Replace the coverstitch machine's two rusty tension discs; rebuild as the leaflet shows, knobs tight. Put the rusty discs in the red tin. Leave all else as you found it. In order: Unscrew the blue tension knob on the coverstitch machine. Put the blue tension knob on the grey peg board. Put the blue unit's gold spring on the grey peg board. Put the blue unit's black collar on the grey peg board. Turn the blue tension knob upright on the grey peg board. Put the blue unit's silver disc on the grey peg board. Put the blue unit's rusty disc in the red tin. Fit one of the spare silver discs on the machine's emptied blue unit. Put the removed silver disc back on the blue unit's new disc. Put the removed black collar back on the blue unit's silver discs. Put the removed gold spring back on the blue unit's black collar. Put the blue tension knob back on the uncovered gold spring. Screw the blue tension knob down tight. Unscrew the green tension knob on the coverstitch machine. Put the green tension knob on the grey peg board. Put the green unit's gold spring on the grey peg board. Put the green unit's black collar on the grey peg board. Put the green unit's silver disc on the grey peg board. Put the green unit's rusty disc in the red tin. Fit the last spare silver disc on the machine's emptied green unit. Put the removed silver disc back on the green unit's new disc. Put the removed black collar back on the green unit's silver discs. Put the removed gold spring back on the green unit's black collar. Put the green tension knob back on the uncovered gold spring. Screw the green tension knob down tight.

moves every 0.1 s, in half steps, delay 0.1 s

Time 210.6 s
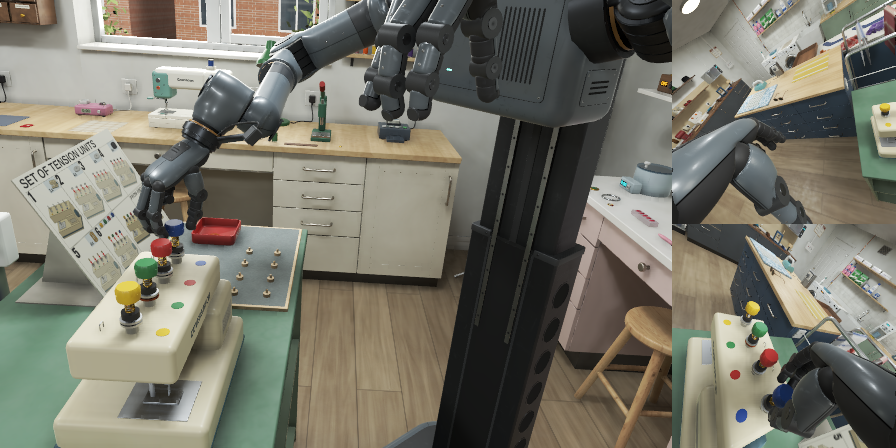C524 R443588438501600501450501413035t516521623i526573624m506573625r487540566e477523544 L523515348500600500578500563096t517513622i529394623m506393625r482393621e620513358

R496494502497416500500r500500501
R494496501500424500500
R497496500500422500500
R500496500498420499500
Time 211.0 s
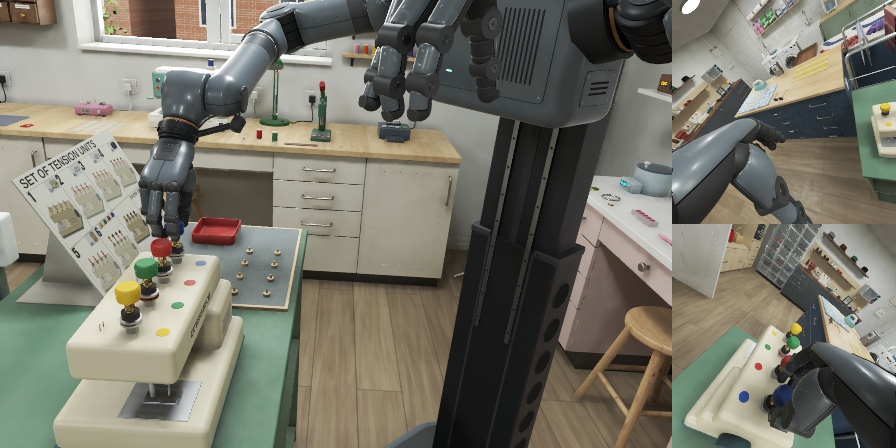C524 R442588439500600501500501400035t516521623i526573624m506573625r487540567e472513540 L523515347500600500577500563096t517513622i529394623m506393625r482393621e620513358

R501496498498416499500
R501498498500404500500
R501498498500394500500
R500498497501388498500e487510386
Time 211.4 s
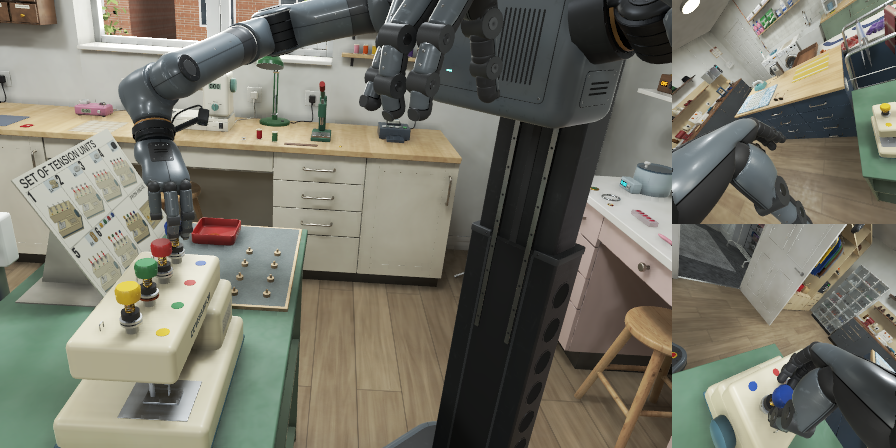C524 R442587439499600500562500421035t516521623i526573624m506573625r487540567e469518526 L523515348500600500577500563096t517513622i529394623m506393625r482393621e620513358

R501498498501392498500t500503500i500497500m500496500
R501496498500404500500t500504500i500496500m500495500
R501498498502424501500i500496500m500495500
R501498498502458501500t500498500i500496500m500495500
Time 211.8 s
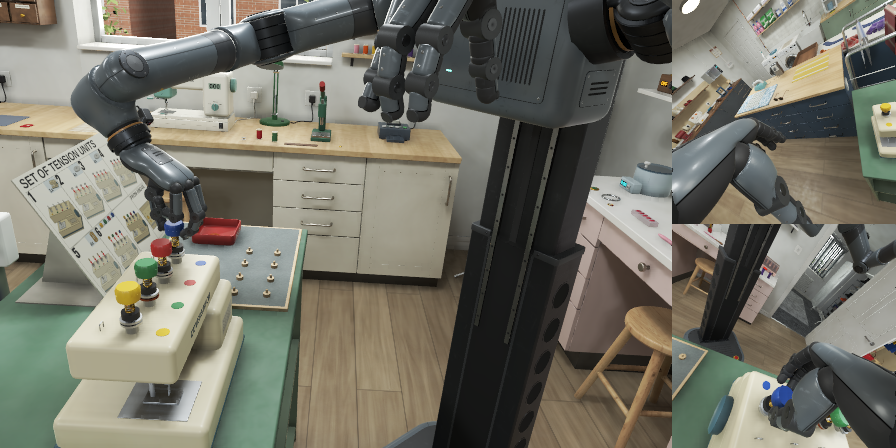C524 R442587439500600499599500483029t517523623i526570624m506569625r487540567e469518505 L523515347500600500577500563096t517513622i529394623m506393625r482393621e620513358

Rt500498500i500496500m500495500
R502498501i500496500m500495500
Ri500496500m500495500
Ri500496500m500497500
